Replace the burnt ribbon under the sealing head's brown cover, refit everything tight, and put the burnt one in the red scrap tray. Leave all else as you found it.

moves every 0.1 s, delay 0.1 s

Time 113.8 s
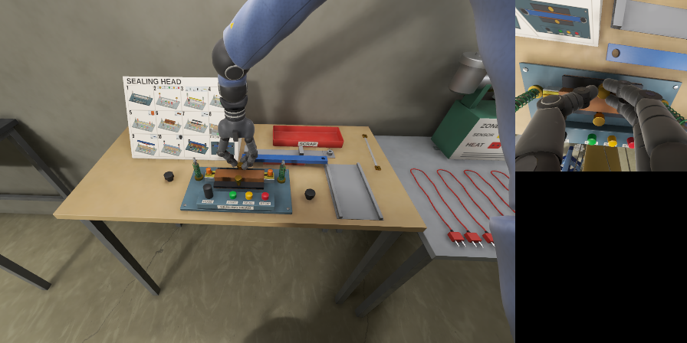C544 R486629394500600500599500511010t500484676i515512676m485519677e555468345 E496543

R501500493500449500500e484492492
R502500493499451500500e493498497
R502500494499456500500t500522490m500482493e507506506
R503500495499463500500e520514513
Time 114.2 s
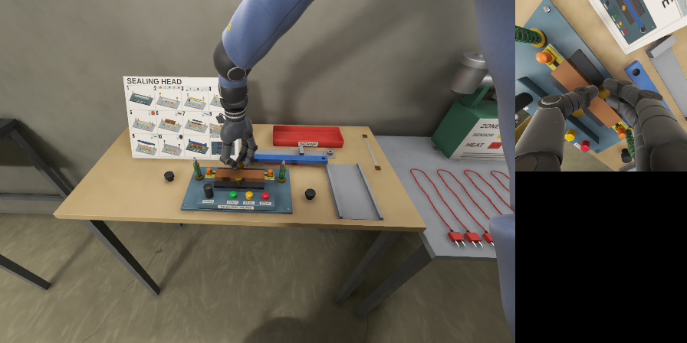C544 R486629394500600501566499575010t500484675i515513677m485520678e549464341 E496543

R503500496499472500500e524517516
R502500496499481500500e521517514
R502500497500490500500e513513511
hold
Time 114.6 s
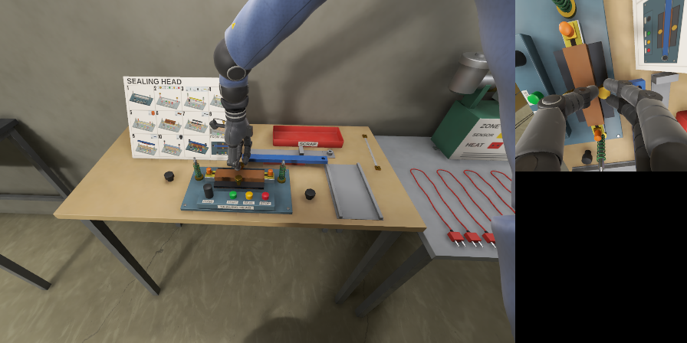C544 R486629393499600500528500596010t500485676i515513677m485520678e557468345 E496543

hold
hold
R499499499500500500500
hold
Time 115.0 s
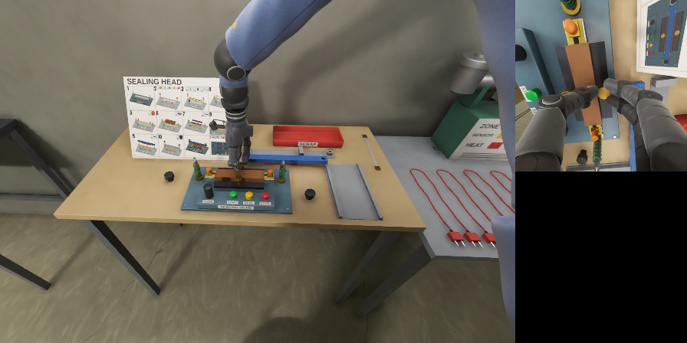C544 R486629393499600501524500597010t500485676i515513677m485520678e558469346 E496543

hold
hold
R499499499500500500500
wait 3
R500499498500503499500t500519491i500489496m500483493e503506505
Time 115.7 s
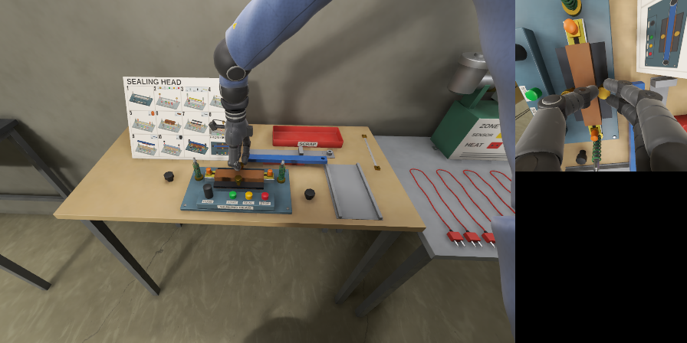C544 R486629394499600501524500597010t500484676i515513677m485520678e558470346 E496543

R501500497499506499500t500509496i500495498m500492497e509512509
R501500497499513499500t500499500i500501500m500500501e520521515
R501500498500522500500t500498500i500501500m500501500e528529519
R501500498500535500500t500497500i500502500m500502500
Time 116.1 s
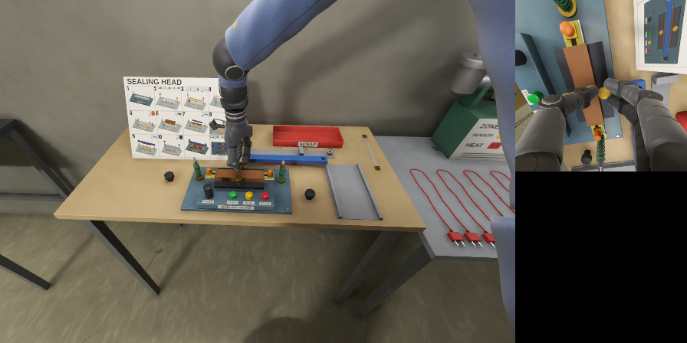C544 R486629393500600500533500594011t500484676i515514677m485521678e562473349 E496543

R500500498499546500500t500496500i500503500m500503499
R499500498499551499500
R499500499500552499500i500501500m500501500
R499500499500553499500i500500499m500498500
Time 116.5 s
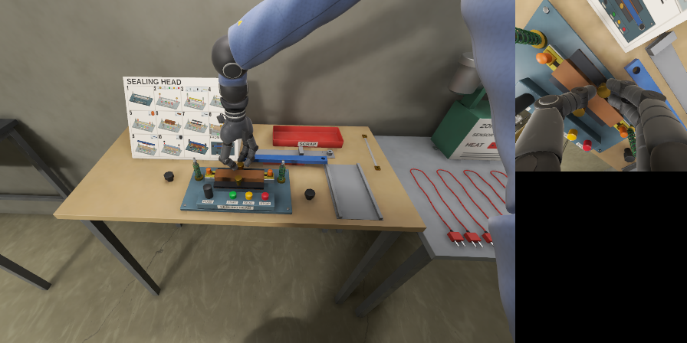C544 R486629393500600500580500560019t500480676i515518677m485524678e571482354 E496543

R499499499500553500500
R499499499500553500500e511521510
R499499499500552500500
R499499499499552500500e508519508
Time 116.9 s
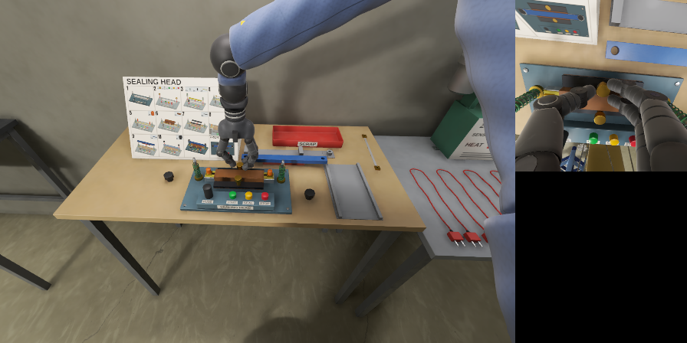C544 R485629394500600500599500489020t500479676i515520677m485522678e576490358 E496543

R499499500500552500500i500498500
R499499500500552499500
R500499500500552499500e507519508
R500499500500550500500i500498499
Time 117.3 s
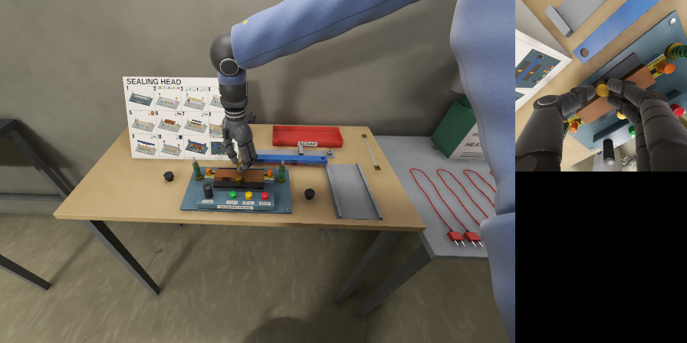C544 R486629394500600500564500423019t500479676i515519677m485522678e580497361 E496543

R500499500500548500500i500498499e509515505
R500500499500547500500e503509503
R500499499500548499500i500498500e503506502
R500498498500550500500
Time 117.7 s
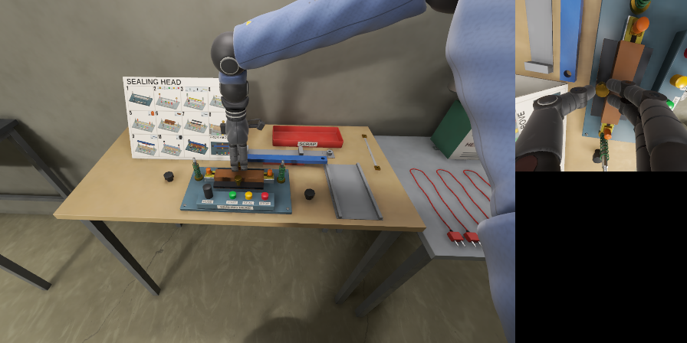C544 R486629395500600500499500400019t500479676i515518676m485522678e582503363 E496543

R501499498500550500500t500501500e507516505
R501499499500549500500i500499500
R500499499500549500500
R500499498499549500500t500502499e504515504
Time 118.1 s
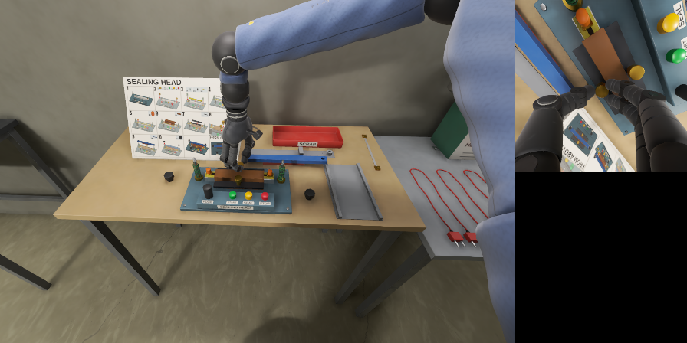C544 R487629394500600500433500426019t500478676i515517676m485522678e585508364 E496543

R500499497499550500500i500501500
R499498497500549499500
R499499498500549499500e503514504
R499499498500549500500
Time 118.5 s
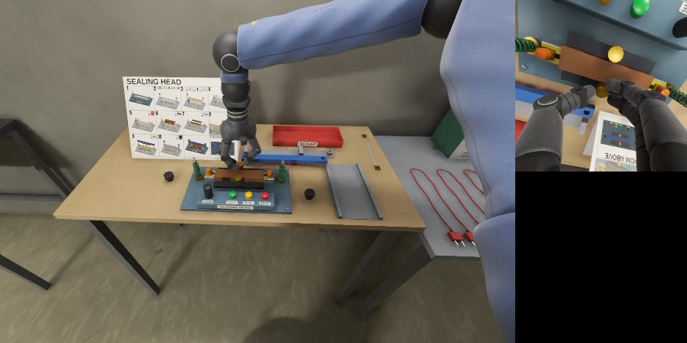C544 R487629394500600500401500489018t500479676i515517677m485522678e587513366 E496543

R499499498500550500500
R498499497500549500500e502515504
R498499498500548500500t500499500e501508502
R498499498500543500500e497491498
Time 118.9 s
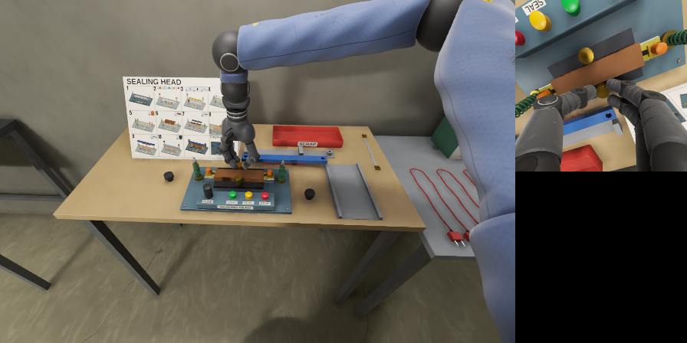C544 R487629393500600500418500557018t500480675i515518677m485522678e588519367 E496543

R498500498500535500500e492475494
R499498498500525500500e491472493
R499498498500516500500t500499500i500502500
R500499499500508500500t500498501i500503501
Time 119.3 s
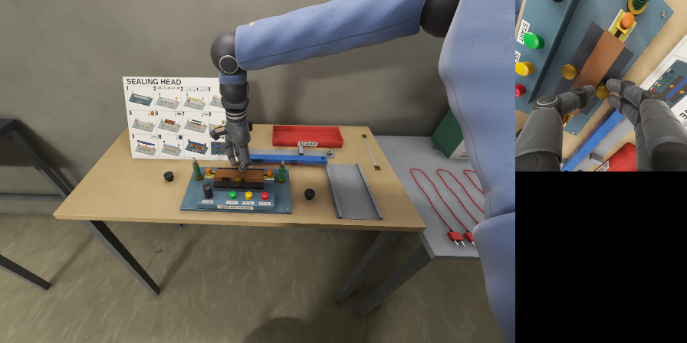C544 R486629393500600500457500590019t500479675i515518677m485522678e586511365 E496543

hold
hold
Ri500501500
Rt500503500i500498500m500497500
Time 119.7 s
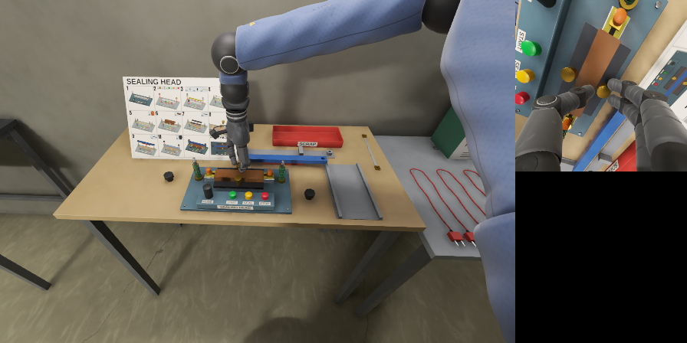C544 R487629393500600500464500593022t500477676i515521678m485522678e586510365 E496543

Rt500504500i500496500m500496500
R499498499500498500500t500504500m500496500
R499498499500496500500t500504500i500496500m500501500e500497499
R500499499500493500500t500504500i500501500
R500499498500485500500t500502499i500499499m500497499
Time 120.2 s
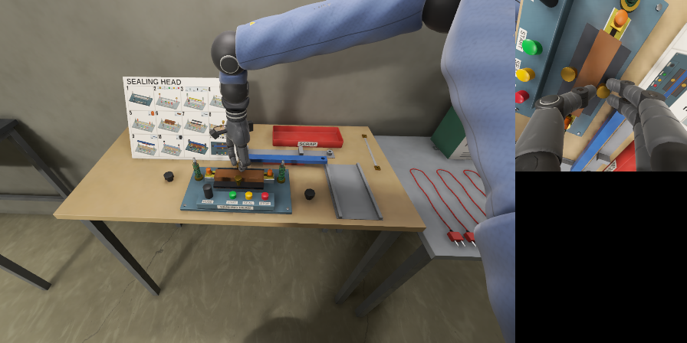C544 R487629393500600500461500592016t500481676i515518678m485520678e586510365 E496543

R500499499500476500500t500505497i500496498m500493498
R500499500500464500500t500507497i500493498m500491498e495492498
R500499500500455500500t500508497i500492498
R499498500501451500500t500509497i500492498m500492498e494486496
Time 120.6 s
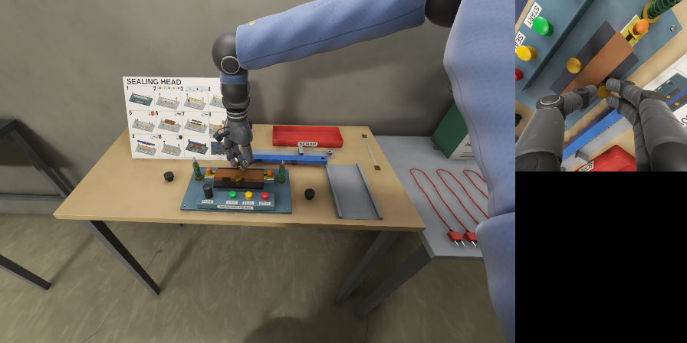C544 R487629393500600500432500574013t500483676i515517677m485519678e585507364 E496543

R499499500501449500500t500510496
R499499500500449500500e492487496
R499499501500449500500
R498499500500449500500e491486495
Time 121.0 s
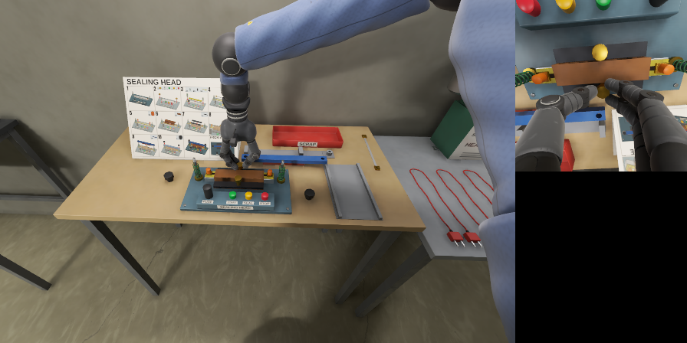C544 R487629394500600500400500510012t500482676i515515677m485518678e582501362 E496543

R498499500500449500500
R497499500500450500500e490486495
R497499500500450500500
R496499499500449500500e489486495
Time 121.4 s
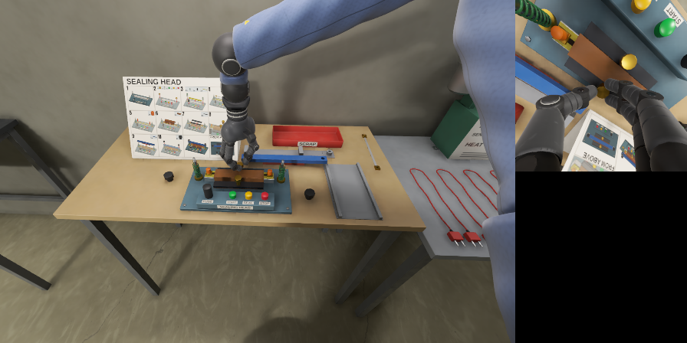C544 R487629394500600500420500440012t500482676i515515677m485518678e579494360 E496543

R496499499500449501500e488486494
R496500499500449501500e488485494
R496500498500449501500e487486494
R495499497500449500500
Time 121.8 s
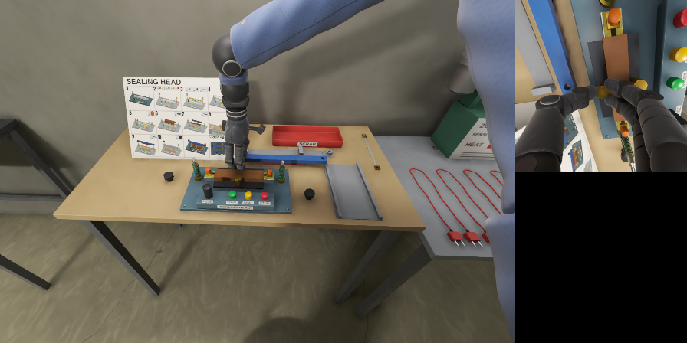C544 R487629395500600500481500402012t500482676i515515677m485518678e574487357 E496543

R495500497500448500500
R496500497500447500500e485487493
R496500496500446501500e484485491
R496500495500446501500e484485491
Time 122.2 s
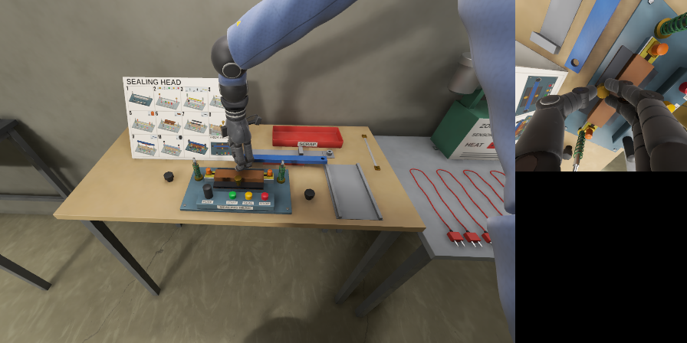C544 R486629395501600500553500415012t500482676i515515677m485518678e567480353 E496543

R497500495500446500500e483487492
R497500494500447500500e482487492
R498500494499447500500e482488491
R498500494499446500500e482487490
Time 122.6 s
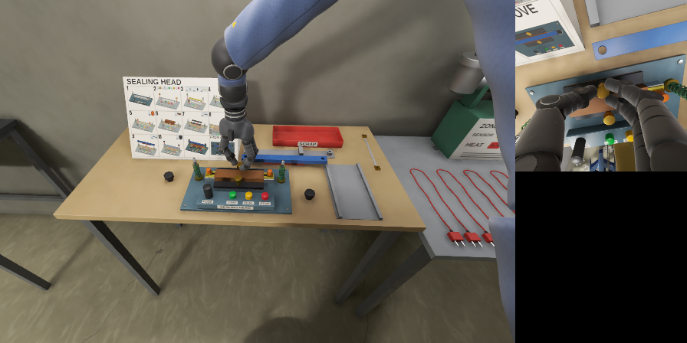C544 R486629395500600501597500477012t500482676i515515677m485518678e560473348 E496543

R499500494500447501500e481489490
R500500494500448501500
R500501494499449500500
R501500495499452500500e487496496
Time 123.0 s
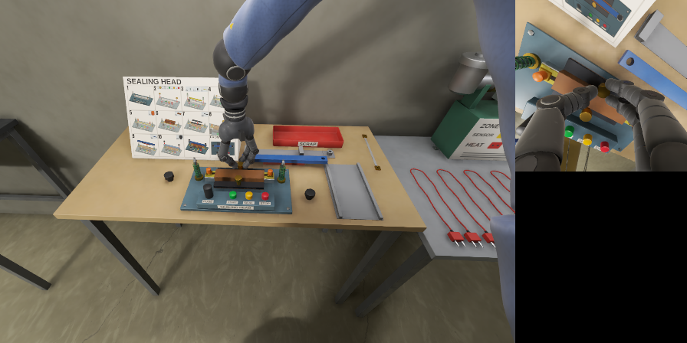C544 R486629394500600501586500552012t500483676i515516677m485519678e553466343 E496543

R501500496500458500500m500491497e505505505
R501501496500466500500e521515514
R501501497499476500500e523519516
R501500497499485500500e517516513
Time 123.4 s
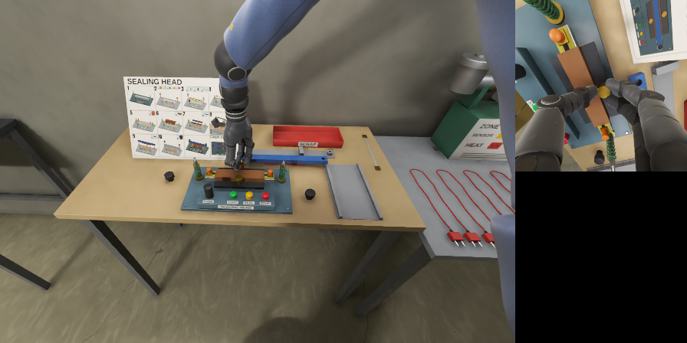C544 R486629394500600501540499592012t500484675i515517678m485519678e554466343 E496543

R500500497500492500500
hold
hold
R499499499500500500500
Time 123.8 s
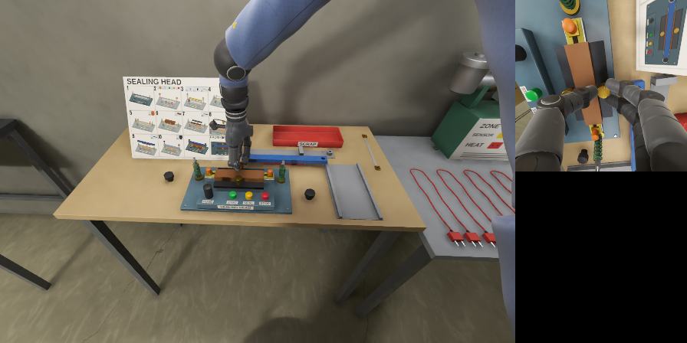C544 R486629393499600501526499597012t500484675i515517678m485519678e558469346 E496543

hold
hold
hold
R500500498500503499500t500507497m500492497e504507505
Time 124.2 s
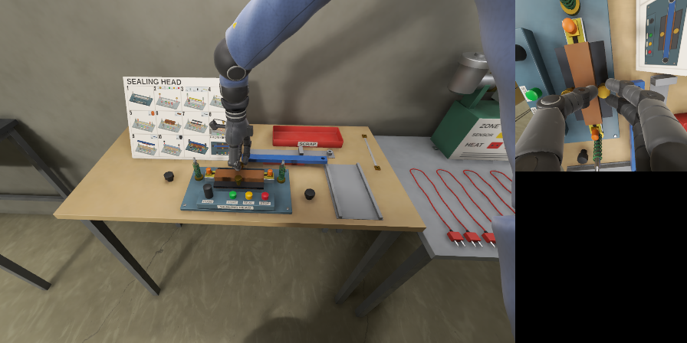C544 R486629393499600501525500597012t500483676i515516678m485519678e558469346 E496543

R500500497499506499500t500503499i500497499m500497499e508511508
R500500497499513500500t500499500i500501500m500501500
R500501498500522500500t500498500i500502500m500502500
R500500498500535500500t500497500i500503500m500502500
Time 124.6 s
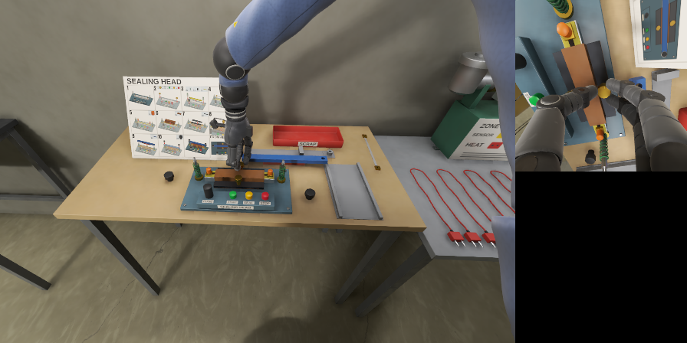C544 R486629393500600500538500592014t500483676i515518678m485521678e561471347 E496543

R499500499500546499500t500497500m500503500
R499500499499551499500i500501500e513519513
R498500500500553500500m500501500
R498499500500552500500
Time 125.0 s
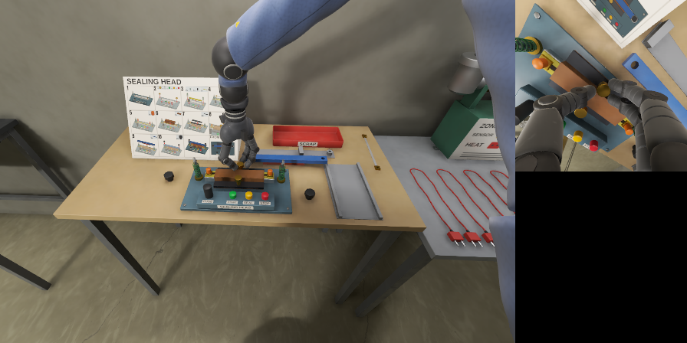C544 R486629393500600500587500550021t500479676i515521678m485523678e566477351 E496543

R498499500500551500500i500500499m500499500e512519511
R498499500500551500500
R499499500500551499500
R500499500500551499500i500499500e510519509
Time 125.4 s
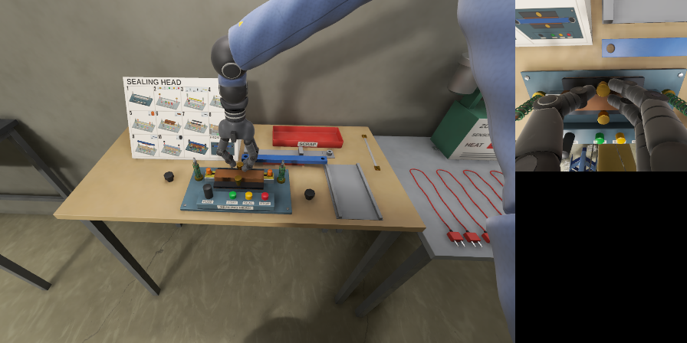C544 R486629394500600500598500478021t500479676i515522677m485523678e572485356 E496543

R500499501500552500500
R500498501500552500500e510518508
R500499500500551500500
R499499499500551499500
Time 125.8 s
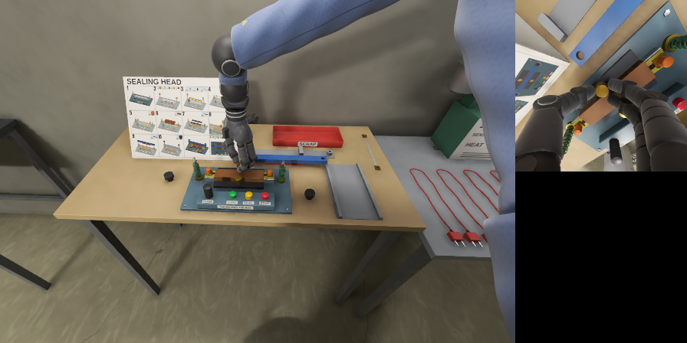C544 R486629394499600500556500417021t500479676i515521677m485523678e577492359 E496543

R501499499500551499500e508518507
R501498500500552499500
R501499499500551500500
R500500498500551500500e508517506
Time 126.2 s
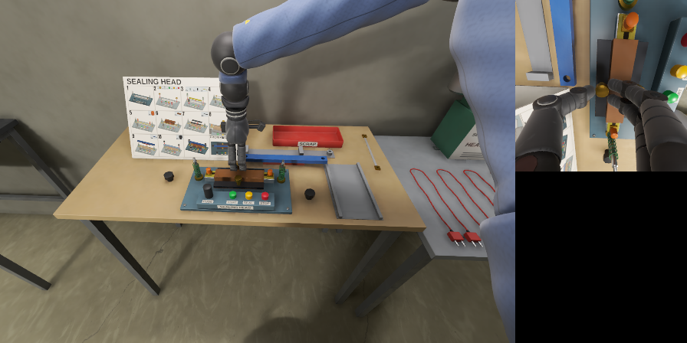C544 R487629395500600500484500401021t500478676i515521677m485523678e581498361 E496543

R500499498500552500500
R500498498500551499500
R500499498500551500500t500501499e506516505
R500499498500549500500
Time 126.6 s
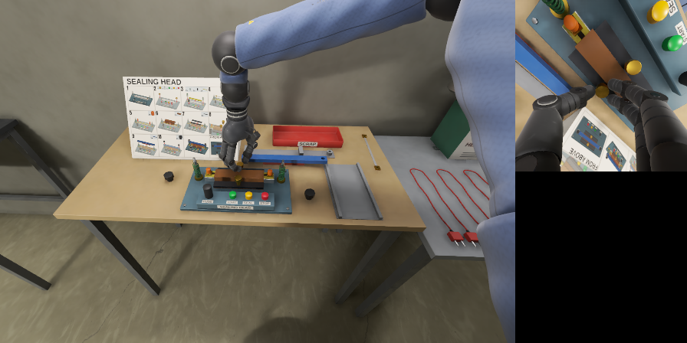C544 R487629394500600500422500438021t500478676i515521677m485522678e584505364 E496543

R500499498500549500500
R499499497500549500500e504517505
R499499498500549500500
R499498498500549500500t500500501e502514504
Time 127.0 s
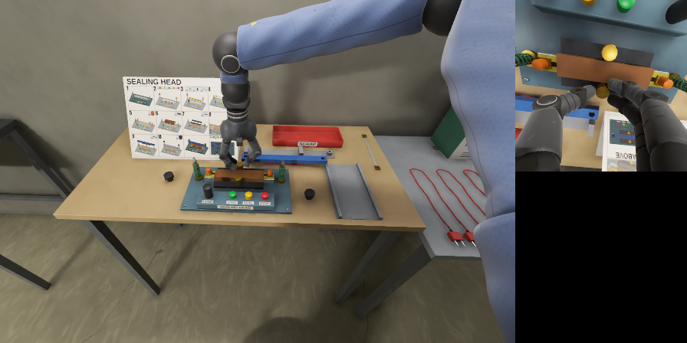C544 R487629394500600500400500505020t500479675i515521677m485522678e587511365 E496543

R499499497499550500500
R498499497500550500500t500499501i500501501e502512503
R498500498500546500500t500498501e499504501
R498499498500539500500e494486497
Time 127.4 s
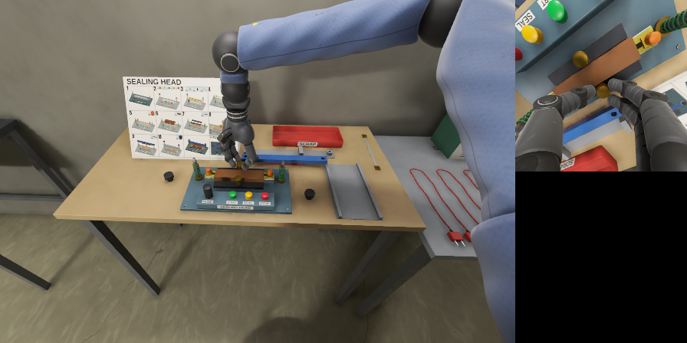C544 R487629393500600500428500570021t500479676i515521678m485522678e588516366 E496543

R498498498500531500500t500498500i500501500e492482496
R499498498500521500500t500498500e494482495
R500499499500513500500e496486496
hold
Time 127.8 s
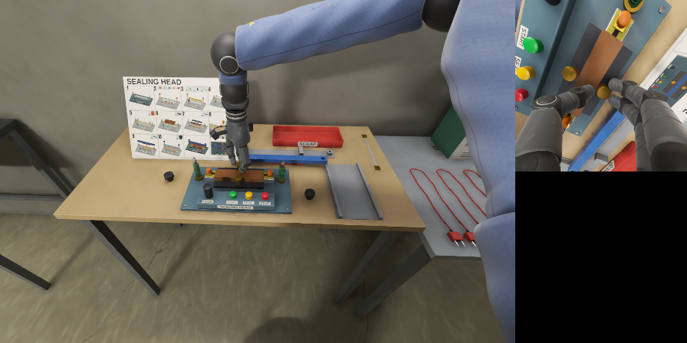C544 R487629393500600500461500592024t500476676i515522678m485523678e586510365 E496543

R499499499
hold
hold
R499499498500499500500t500505500i500495500m500494500
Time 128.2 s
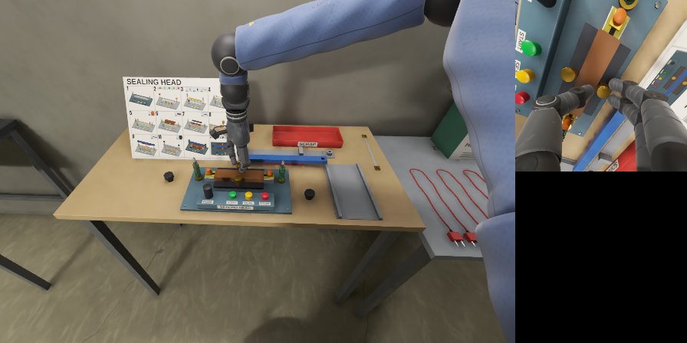C544 R487629393500600500464500593024t500476676i515522678m485523678e585508364 E496543

R499499498500498500500
R499498499500496500500i500495500m500498500
R500498499500492500500t500505500i500498500m500500499
R500499499500484500500i500500499
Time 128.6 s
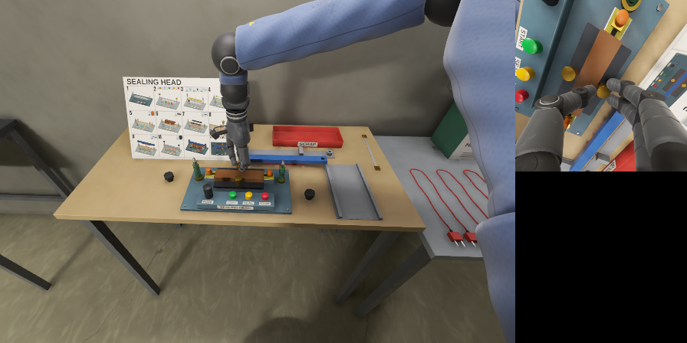C544 R487629393500600500460500591017t500481676i515519679m485520679e585507364 E496543

R500499499500475500500t500501500i500497499m500496499e496493498
R500499500500463500500t500504498i500493498m500492498
R499499500500454500500t500508496i500490497m500489497e494487496
R500499500500450500500t500511495i500490497
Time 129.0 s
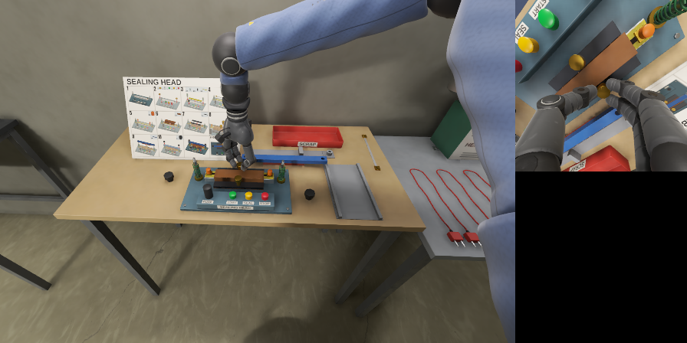C544 R487629393500600500425500566014t500482677i515517678m485519678e584504363 E496543

R500498500500449500500m500490497e493486495
R499498500500449500500m500491497
R499498500501449500500e491486495
R498499500501449500500
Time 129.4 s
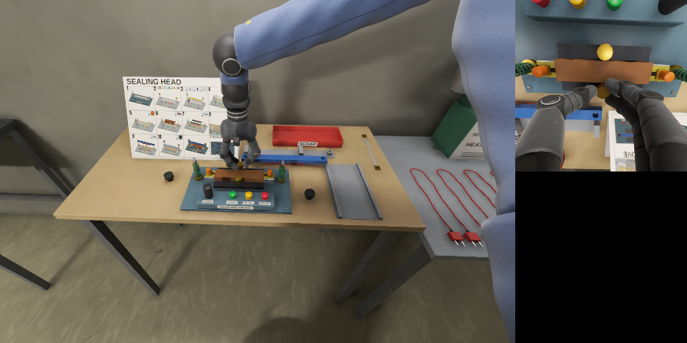C544 R487629394500600500400500498012t500482676i515516678m485518678e581498361 E496543

R498499500500449500500e489486495
R498498500500449500500
R498499500500450500500e488486494
R497499499500449500500
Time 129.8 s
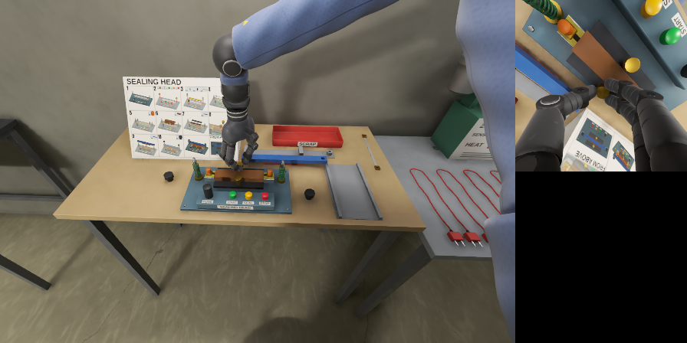C544 R487629394500600500427500431012t500481676i515515678m485517678e577491358 E496543

R497499499500449500500e487485494
R497499499500449500500
R496499498500448500500e485485493
R496499498500447501500e485485492
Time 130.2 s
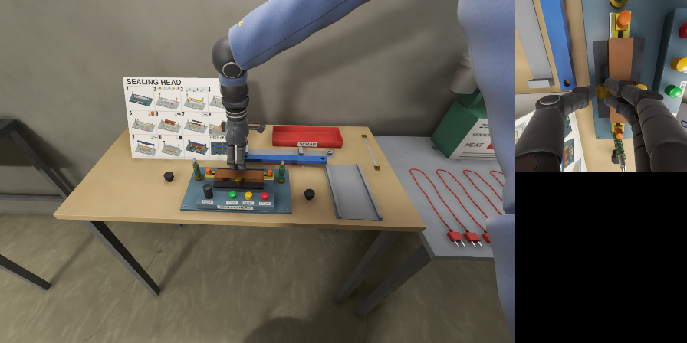C544 R487629395501600500493500400012t500481676i515515678m485517678e571484355 E496543

R496499497500446501500e484485492
R497499496500446500500e483486492
R497499496500446500500e483487491
R497499496500447501500e483487491
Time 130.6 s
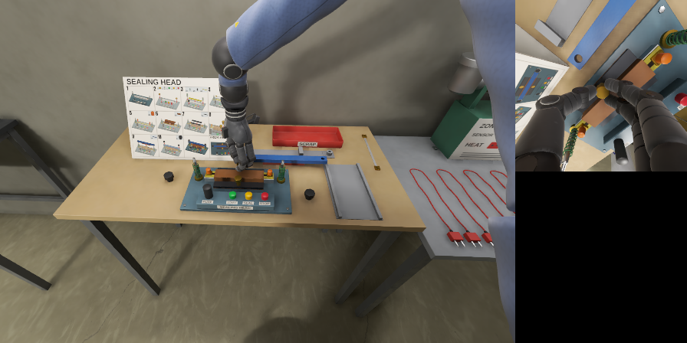C544 R486629395501600500565500424012t500481676i515515678m485517678e565477351 E496543

R497499495500447501500e482487491
R498499494500446500500t500513495i500494498m500493498e480487491
R498500494500446500500e480488490
R499500494500447500500e480489490
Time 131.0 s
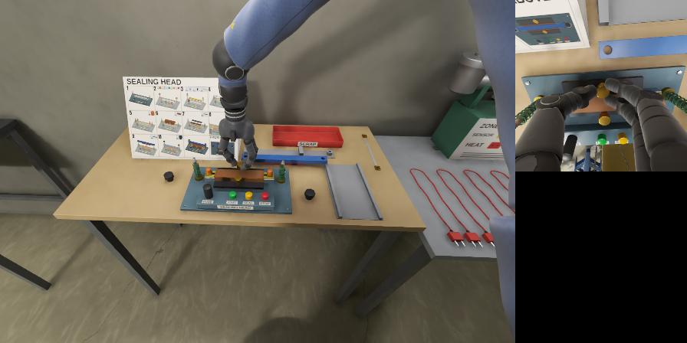C544 R486629394500600500600500492012t500482676i515516678m485517678e557470346 E496543

R500500494499448500500e481490491
R500500495499449500500e485493493
R501500495499450501500t500511495i500492497e493498498
R501500495500453501500e503503503
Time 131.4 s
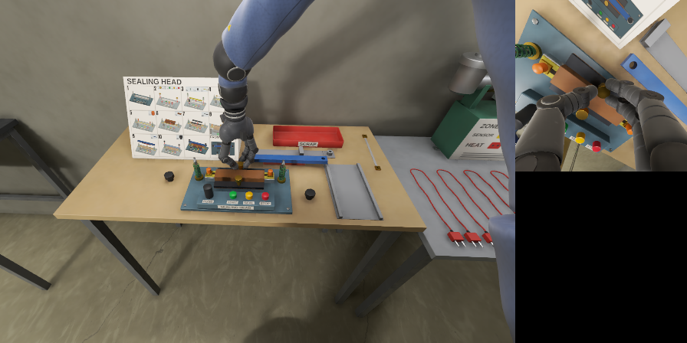C544 R486629394500600500578499562012t500483676i515517678m485518678e549464341 E496543

R501500496500459500500e515511511
R501500496499467500500e523517516
R501500497499477500500e523518516
R501500497500486500500t500510496i500490497m500490497e517515512
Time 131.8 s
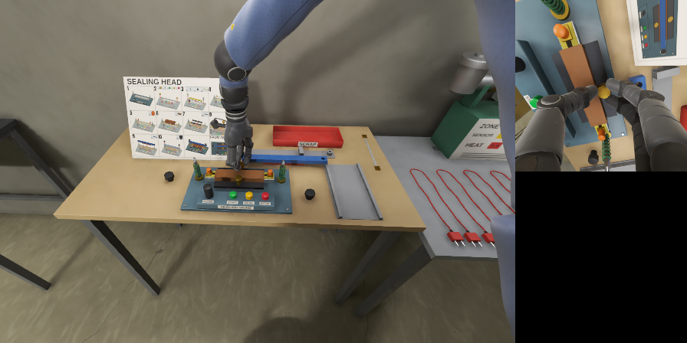C544 R486629393500600500534500594012t500483676i515517678m485519678e554467344 E496543

R500500497500493500500
hold
hold
R499499499500500500500
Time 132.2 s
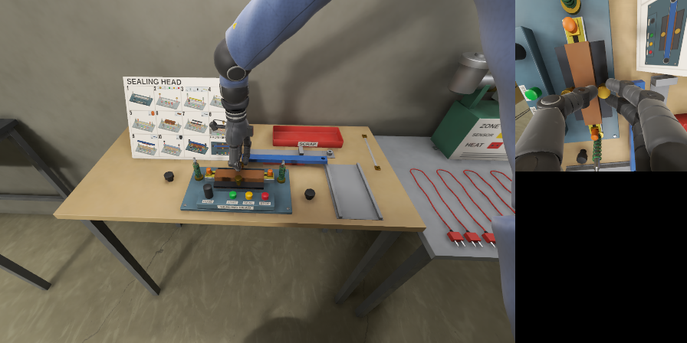C544 R486629393500600501524500597012t500483676i515517678m485518678e558469346 E496543

hold
hold
hold
R499499499500500500500
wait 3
R499499498500503500500t500510496i500493497m500492497e504507505
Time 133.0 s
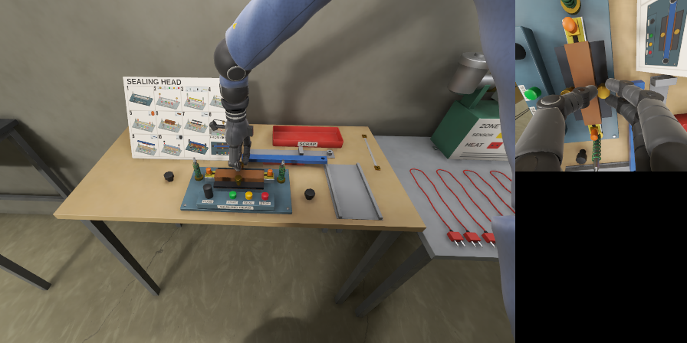C544 R486629394499600501524499597012t500483676i515516678m485518678e558469346 E496543

R500500497499506499500t500504498i500497499m500496499e510512509
R499500497499513499500t500499500i500501500m500501500e520522516
R499500498499522500500t500498500i500501500m500501500e527530520
R499500498500535500500t500497500i500502500m500502500
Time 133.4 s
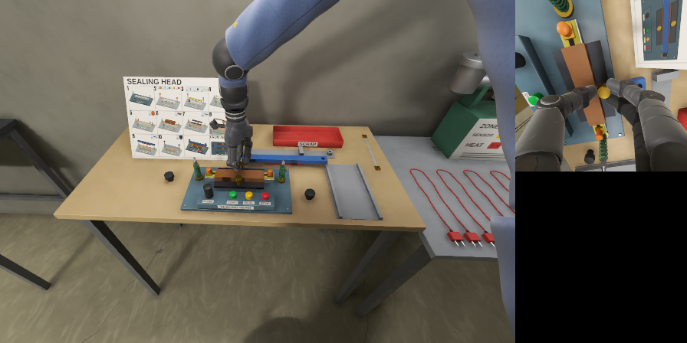C544 R486629393500600500537500593015t500482676i515518678m485520679e562473349 E496543

R499500499500546500500t500496500i500503500m500503500
R498499499500551500500i500503500
R499499499500552500500
R499499499500552499500
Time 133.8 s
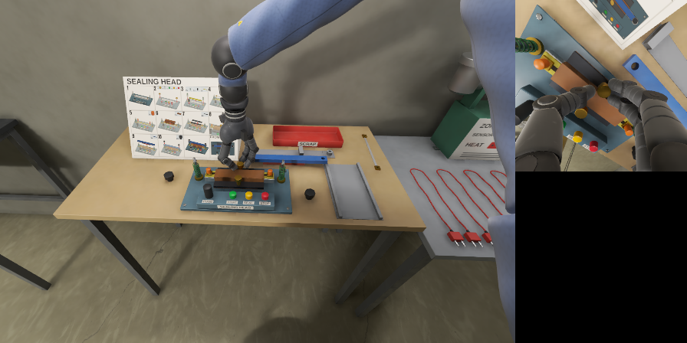C544 R486629393500600500586500551022t500478676i515522678m485523679e571482354 E496543

R499499500500552499500i500500499
R498499500500551500500m500499499e509520510
R499499501500552500500i500499500
R500499501500552500500
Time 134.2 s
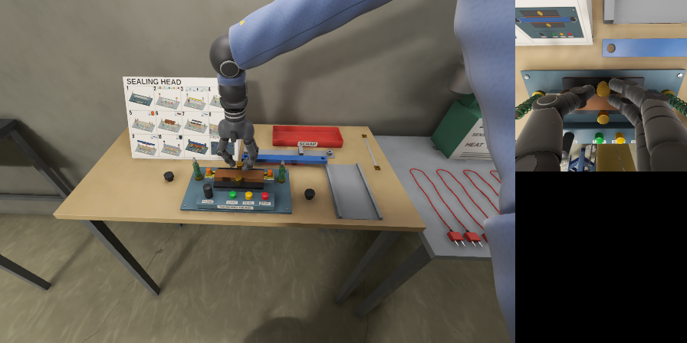C544 R486629394500600500598500479023t500478676i515522678m485523678e576490358 E496543

R499499501500551500500i500500501e508518507
R499499500500551500500t500499500i500501500
R500498500500551500500
R501499500500551500500t500498500e507518507
